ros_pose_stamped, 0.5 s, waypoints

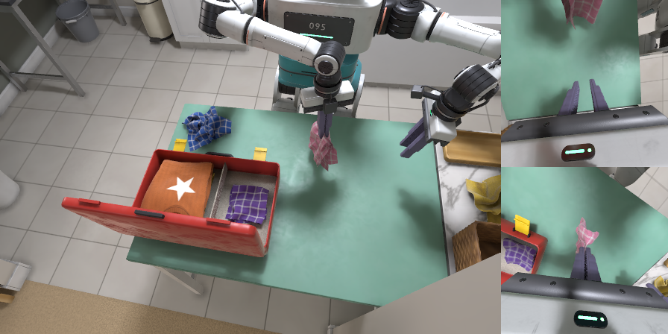R 401 82 157, 8 6 -99, -42 90 2, 3. L 406 314 162, 2 -21 -98, -99 -11 0, 26. Base. Camera 979 109 932, -46 -23 -86, -29 95 -9
right_pose: {position: {x: 0.4011, y: 0.0825, z: 0.1573}, orientation: {x: -0.217, y: 0.975, z: 0.023, w: 0.045}}
right_gripper: {position: 0.0027}
left_pose: {position: {x: 0.4055, y: 0.3136, z: 0.1618}, orientation: {x: 0.741, y: -0.663, z: 0.077, w: 0.070}}
left_gripper: {position: 0.0265}
base: {forward: 0.0000, left: 0.0000, turn_left: 0.000}

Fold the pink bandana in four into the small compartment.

right_pose: {position: {x: 0.4109, y: 0.0718, z: 0.1785}, orientation: {x: -0.314, y: 0.947, z: 0.008, w: 0.070}}
right_gripper: {position: 0.0025}
left_pose: {position: {x: 0.4057, y: 0.3135, z: 0.1617}, orientation: {x: 0.741, y: -0.663, z: 0.077, w: 0.070}}
base: {forward: 0.0002, left: -0.0001, turn_left: 0.000}
